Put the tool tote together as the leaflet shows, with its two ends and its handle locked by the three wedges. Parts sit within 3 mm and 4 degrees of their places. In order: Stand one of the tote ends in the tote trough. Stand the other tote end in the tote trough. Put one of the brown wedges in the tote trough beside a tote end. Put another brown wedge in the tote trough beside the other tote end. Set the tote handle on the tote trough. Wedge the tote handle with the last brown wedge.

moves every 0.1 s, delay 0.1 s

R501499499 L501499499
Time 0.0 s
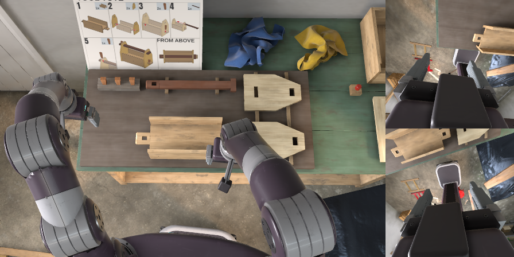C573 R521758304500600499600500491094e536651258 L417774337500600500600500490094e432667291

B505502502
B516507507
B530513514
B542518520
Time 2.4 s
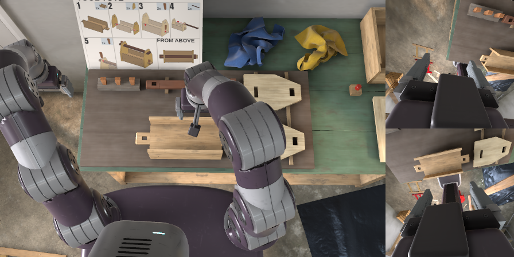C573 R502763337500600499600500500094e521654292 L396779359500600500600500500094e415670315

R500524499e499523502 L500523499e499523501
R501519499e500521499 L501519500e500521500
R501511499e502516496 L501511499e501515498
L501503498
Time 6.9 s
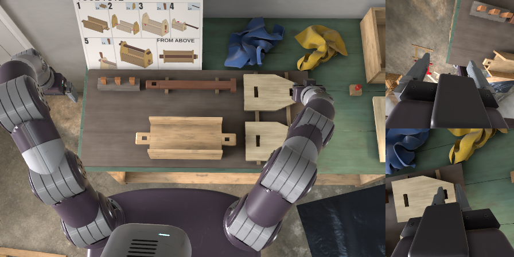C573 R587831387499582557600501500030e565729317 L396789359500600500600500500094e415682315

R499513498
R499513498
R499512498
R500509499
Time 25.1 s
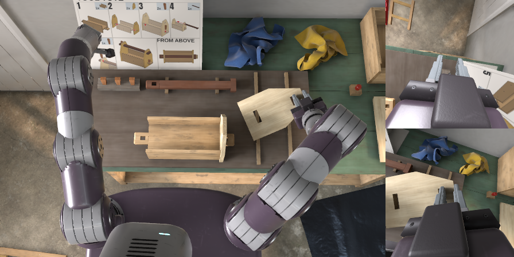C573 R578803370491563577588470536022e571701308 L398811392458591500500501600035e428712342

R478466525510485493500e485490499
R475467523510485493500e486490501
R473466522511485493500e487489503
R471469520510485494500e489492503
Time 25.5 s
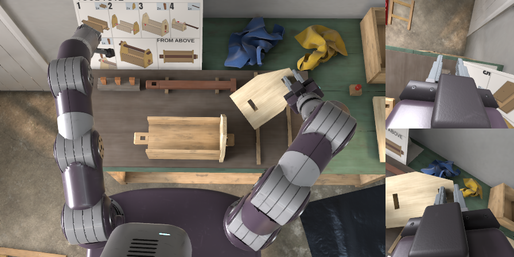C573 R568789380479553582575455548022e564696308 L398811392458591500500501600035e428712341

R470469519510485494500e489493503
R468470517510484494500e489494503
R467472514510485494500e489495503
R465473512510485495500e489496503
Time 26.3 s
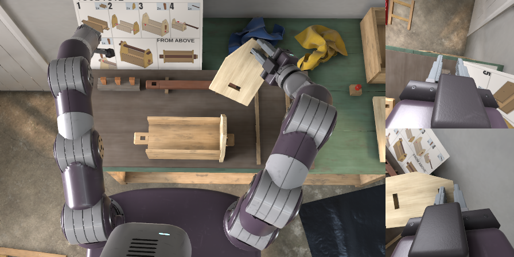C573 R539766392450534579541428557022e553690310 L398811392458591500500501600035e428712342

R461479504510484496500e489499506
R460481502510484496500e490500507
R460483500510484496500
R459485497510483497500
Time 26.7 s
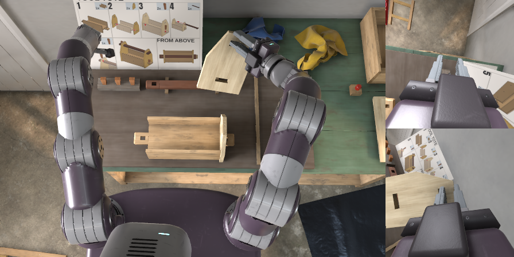C573 R522758394434527570523418553022e548689311 L397811392458591500500501600035e428712341

R459487496510483498500
R459490494509483498500
R459491493509483498500
R459493491509483498500
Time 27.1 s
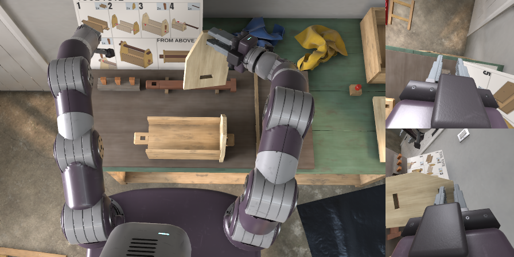C573 R505754392420521556508411545022e543690314 L397811392458591500500501600035e428712341

R459496489509483498500
R460498487508483499500
R461501485508482500500
R461503484508482500500
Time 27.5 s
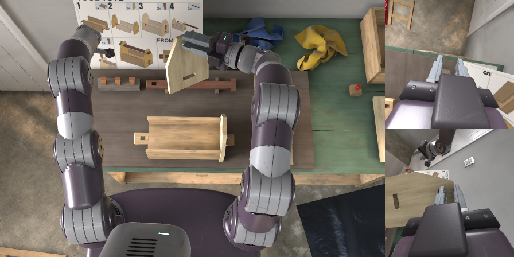C573 R486752386407516533495405531022e537693319 L397811392458591500500501600035e428712341

R461506482508483500500
R462509480507483501500
R463512478506482501500
R465515476506482501500
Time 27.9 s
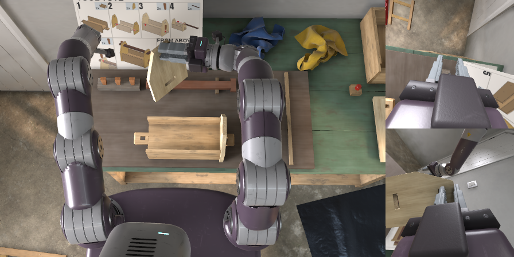C573 R471755379402513513490403521022e531697323 L397811392458591500500501600035e428712341

R466518474506482502500
R467521472505481502500
R468525469504481502500
R470528466504482503500
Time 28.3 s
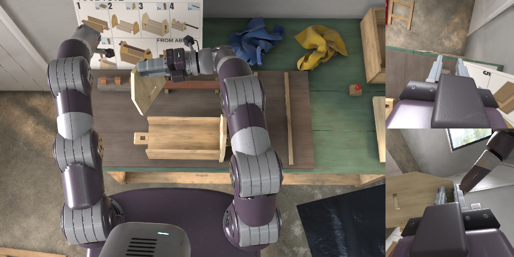C573 R457763368401510487488401509022e523706328 L397811392458591500500501600035e428712341

R472530464503482503500
R475533463503482503500
R479534462502483504500
R483535461501484504500
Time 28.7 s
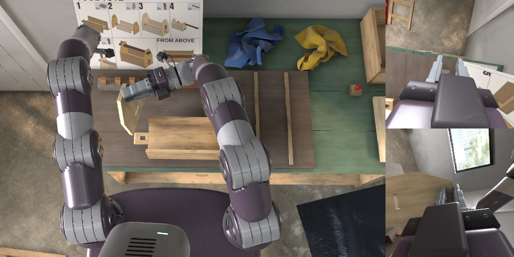C573 R445776353408507461492400502022e514719332 L397811392458591500500501600035e428712341

R487535463500485503500
R493532470500489502500
R498526479500493501500
R503519489
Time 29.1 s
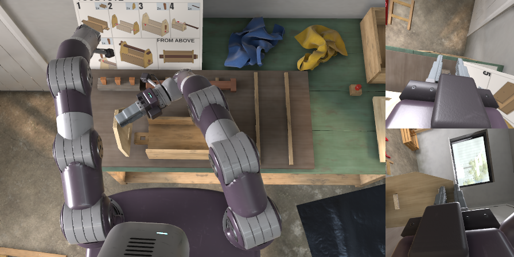C573 R441791339417503444496400501022e506734332 L397811392458591500500501600035e428712341

R505512496500499500500
R504506498
R502501499
hold
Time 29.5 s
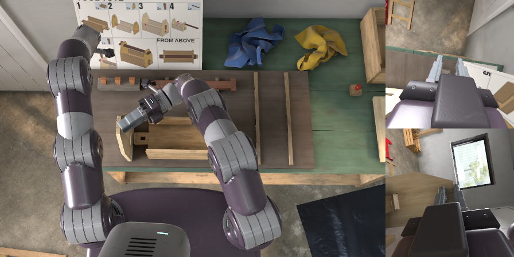C573 R442796337418502443496400501022e505739332 L397811392458591500500501600035e428712341

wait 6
R502499498
R503499498
hold
hold
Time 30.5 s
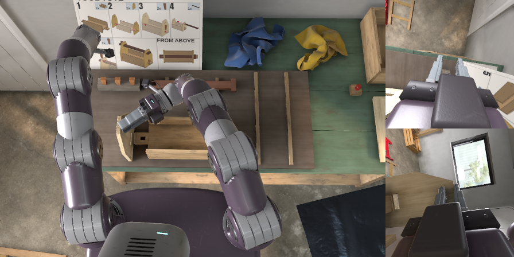C573 R442796337418503443496400501022e506739332 L397811392458591500500501600035e428712341

hold
R502500499501499501500
R505501500
R507501500500499501500
R508501500500499500500
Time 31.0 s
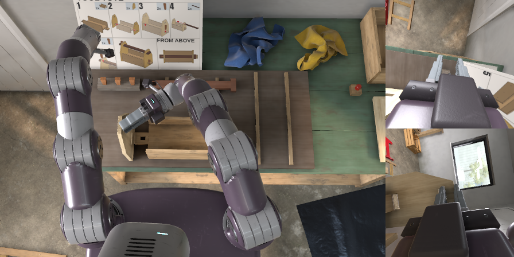C573 R443796338418502442497400500022e506740333 L397811392458591500500501600035e428712341

R510500499
R512500498
R514500498
R517499499
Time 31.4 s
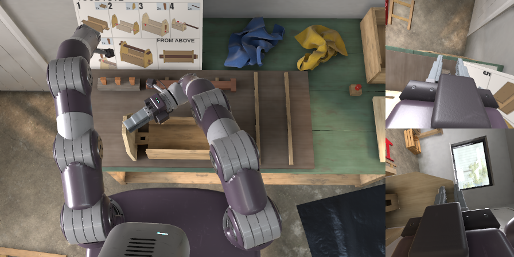C573 R447796338419502442498400501022e508740333 L397811392458591500500501600035e428712341

R520499498501499500500 L501499499
R520499498
R516500499
R513500499
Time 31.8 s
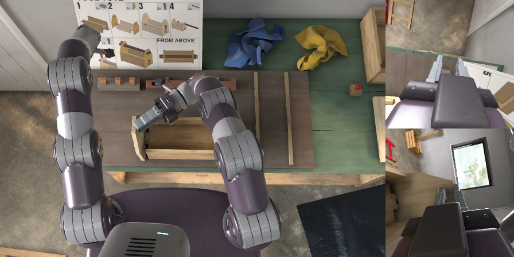C573 R455796338419502441497400500022e514739334 L397811392458591500500501600035e428712341

R510500498
R507499498
R504499498
hold
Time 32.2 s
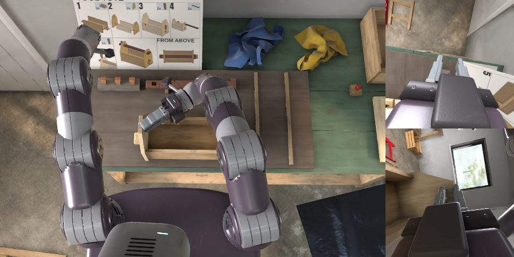C573 R458796338419501441499400500022e515739335 L397811392458591500500501600035e428712341

hold
R502500499500500499510
R502500499500500499508
hold
hold
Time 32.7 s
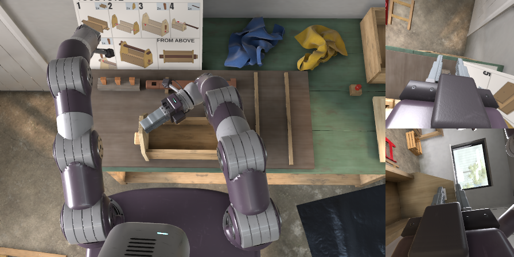C573 R459796338419502441498400500030e515739335 L397811392458591500500501600035e428712341

R503499499
R507499499
R512498499
R517496500
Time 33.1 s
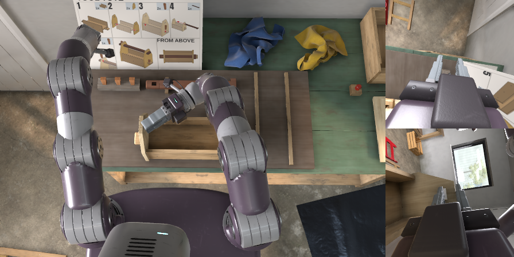C573 R460797338419502441497400500030e516738335 L397811392458591500500501600035e428712341

R518495502
R516494502
R510495501
R505497500
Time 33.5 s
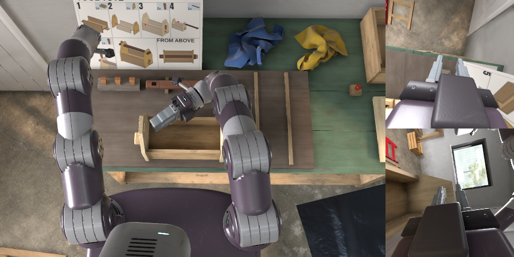C573 R467795339419502442497400500030e521736335 L397811392458591500500501600035e428712341

hold
hold
hold
hold
R500491499 L510500498
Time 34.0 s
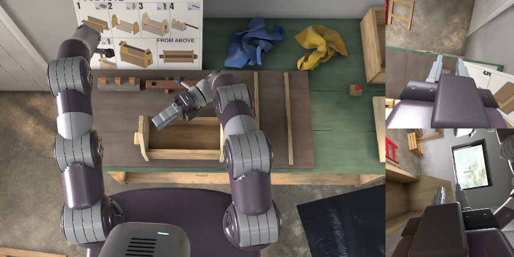C573 R468794339419502441497400500030e521736336 L397811392458591500500501600035e428712341

R500483499500500500504 L522503498
R501475499 L533505498
R501470499 L541506498
R501472499 L545506498
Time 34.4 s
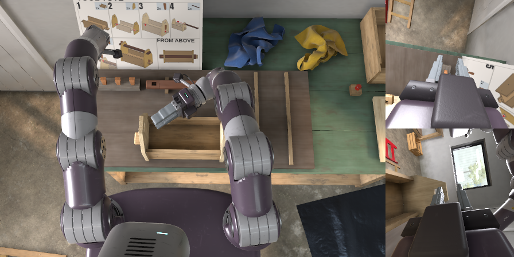C573 R467788339419502441497400500034e521731335 L405813392458591500500501600035e433713342

R501478499 L546507498
R501488499 L543508498
L538510498
R500499499 L527513499501500499500
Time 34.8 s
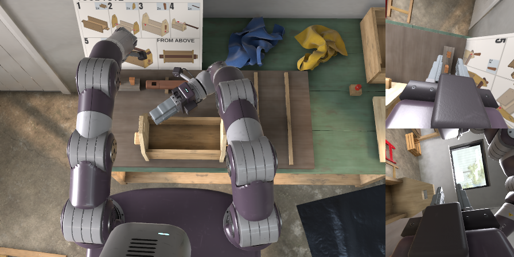C573 R468779340419502441497400500034e522723333 L424816392457590500500501600035e444716343

L517514499
L508513498
L502511498
hold
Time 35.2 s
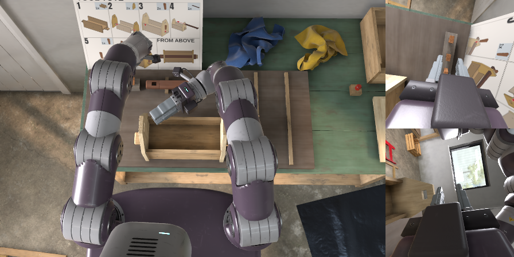C573 R468779340419502441497400500034e522723333 L432822392458591500500500600035e449721344

hold
L500499499
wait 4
L501499499
R499499499
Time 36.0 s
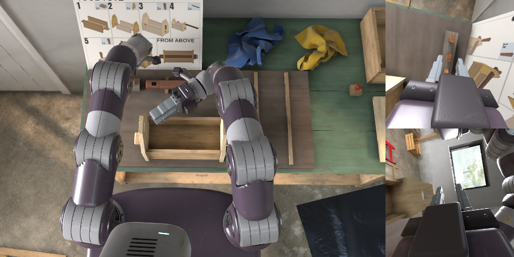C573 R468779340419502441497400500034e522723333 L432824392458591500500500600035e449722344

hold
hold
hold
L500504499
L500508498
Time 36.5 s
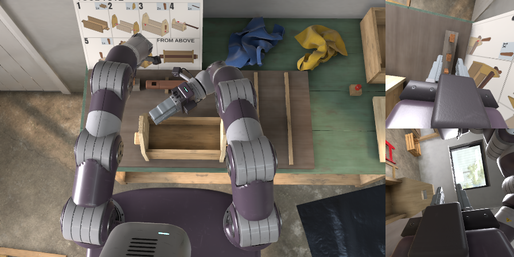C573 R467779340419502441497400500034e521723333 L433824393458591500500500600035e449723344

L500512497
L500512498
L500511498
L500509499
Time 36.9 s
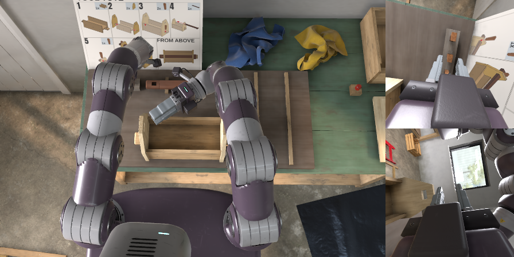C573 R467779340419502441497400500034e521723333 L433828392458591500500500600035e449726345

L500506499500500500500
L500504499
hold
hold
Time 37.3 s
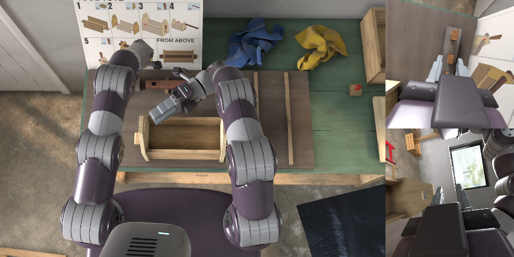C573 R467779340419502441497400500034e521723333 L433832392458591500500500600035e449729345

L500499499500500500465
hold
hold
hold
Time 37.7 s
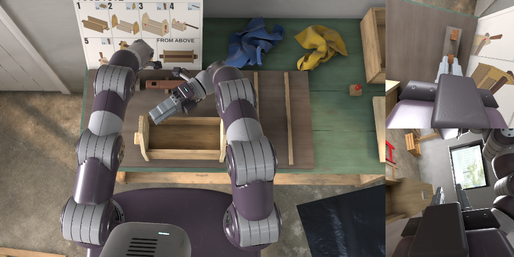C573 R467779340419502441497400500034e521723333 L433832392458591500500501600011e449729345

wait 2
R501501502498502498500 L500492499
R501504506496505495500 L500485499500501500500
R501506510493508492500 L499478499500503501500
R501506513492510490500 L496474500501506501500
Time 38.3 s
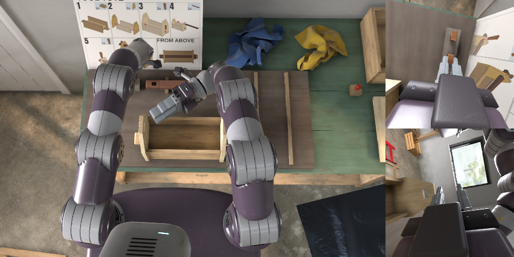C573 R467780341417503444494400503034e522723333 L433829392458591500501500600011e449727345

R502507514491512489500 L493472502501510501500
R502508515491512489500 L490472504500514502500
R502509515491512489500 L489473504500517503500
R502509516491512489500 L490475503501518503500
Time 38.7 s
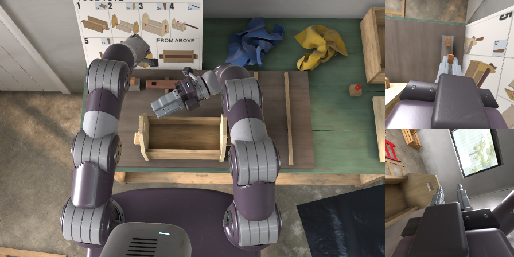C573 R468784347411510456480404518034e525721333 L430818393457590507515499599011e448715342

R503509515491512489500 L492477502501519502500
R503508515491511489500 L493478501500519502500
R502508515491511489500 L494480500499518502500
R502509515491512488500 L496481499499518502500
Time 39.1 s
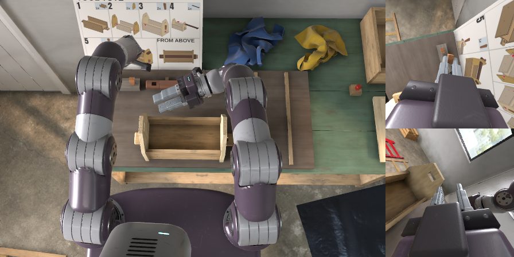C573 R469788355407522471468413537034e527718333 L426807395458588521545500589011e445702337

R503509515491512488500 L498483498499519502500
R504509514491512489500 L499485497499519502500
R504509514491512489500 L501487496499519501500
R504509515491512489500 L502488495499519501500
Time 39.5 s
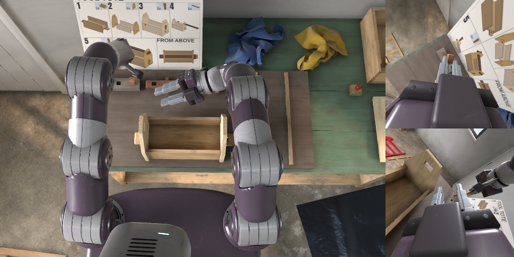C573 R470792361407533482463423552034e527716333 L425802394462588530566502575011e443696334

R503508515491511489500 L503490494499518501500
R503508514491511488500 L504492494498518501500
R504509514491512488500 L505493493498519501500
R505509514491512489500 L506494492498519501500
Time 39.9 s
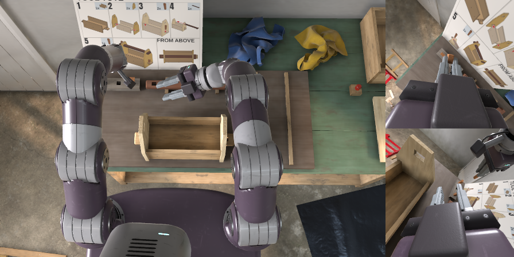C573 R471796368412547491460438568034e526713332 L426797393471588538584505554011e441691330

R505509514491512489500 L507495491498519500500
R504509514491512489500 L508496490497519500500
R504509513491511489500 L508498489497519500500
R505509513491511488500 L508499489497519500500
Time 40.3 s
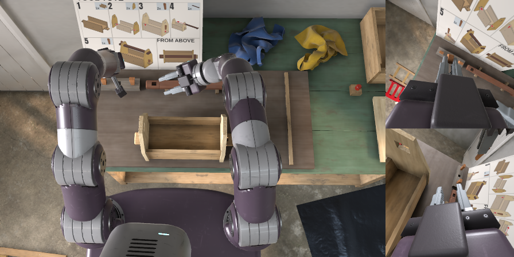C573 R473801374420560499465455582034e525711333 L429795390481589541596507528011e439686327

R505509513491512488500 L509501488497518500500
R505508514491512489500 L510501487498518500500
R505508513491512489500 L511501486498519500500
R505508512491512489500 L511503485497519499500
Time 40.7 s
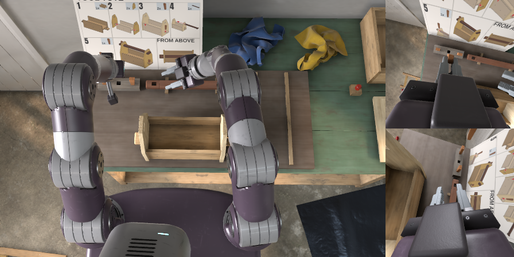C573 R475805381433574502474474593034e521711335 L434795385494591542600508497011e437684323

R505509512491512489500 L510504484496519499500
R506509513491511489500 L510505485496519499500
R506508513491511489500 L510505484497519499500
R505507511491511489500 L511506483497518498500
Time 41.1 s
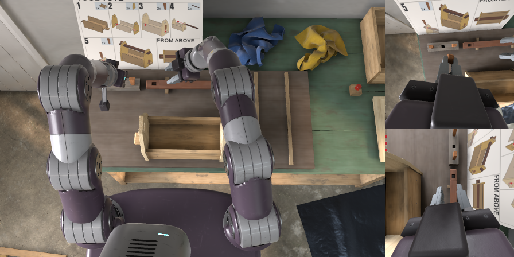C573 R477810387447585501487490599034e518713337 L438797379506593537595506469011e435683323

R504506508493509491500 L510505482496518498500
R503504505495507493500 L510506481496519498500
R502502503 L509506482496519498500
R501500500499502499500 L509507482496518498500
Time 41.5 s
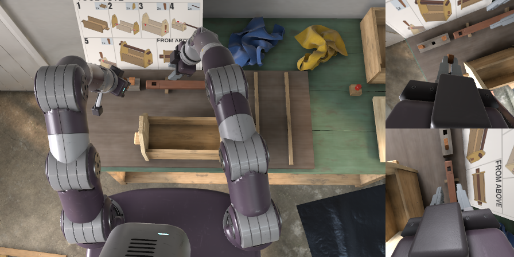C573 R478812391458591498498501600034e515716339 L443800372518594529583501444011e433684324

R501499499 L508507481496518497500
L508507480496518497500
L507508480496519497500
L506508480496519497500
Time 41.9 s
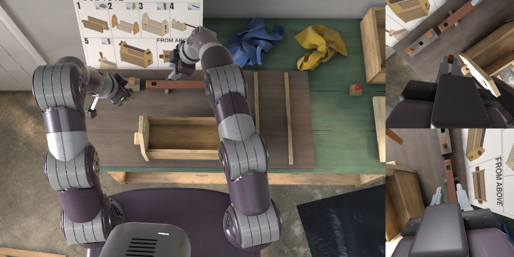C573 R478812391458591499499501600034e515716339 L446802366527595519567495426011e432685325

L504508480495518496500
L503508479495518496500
L503509479495518496500
L502509479495518496500
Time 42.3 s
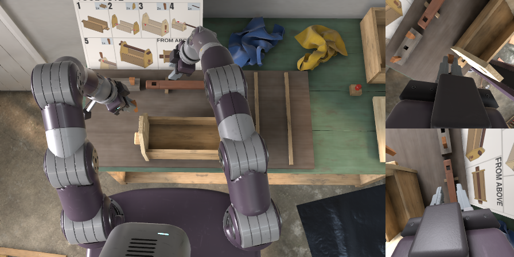C573 R478812391458591499499501600034e515716339 L448806358535594504544487411011e430689327

L501509479495517495500
L499509479495517495500
L499510480495517495500
L499510482495515496500
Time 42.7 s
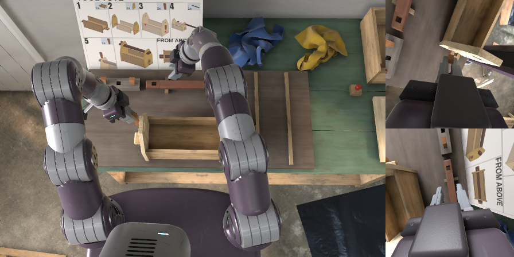C573 R478812391458591499499501600034e515716339 L448810349541590487519478404011e428694331

L502512485496511497500
L505514490498507498500
L507513494500504499500
L506510498
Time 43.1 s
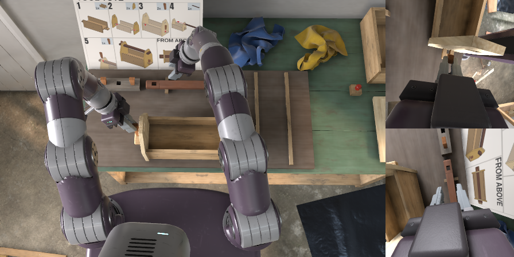C573 R478812391458591499499501600034e515716339 L449816343542587475500472404011e427700335

L504505499
hold
hold
hold
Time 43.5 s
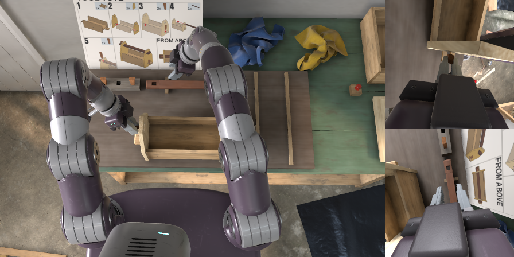C573 R478812391458591499499501600034e515716339 L450819343542587475499473404011e428703336

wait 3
L502503497500500501500
L504506495
L504506496500500501500
L503504498500500501500
